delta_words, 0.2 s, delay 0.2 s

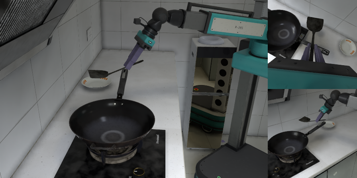R -26 451 1217, -54 83 -13, -26 -2 97, 19. Camera 719, 0 43 91, 100 -1 0

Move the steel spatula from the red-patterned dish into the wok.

R right 25 down 4 near 123 ccw 9 tipright 1 close 19
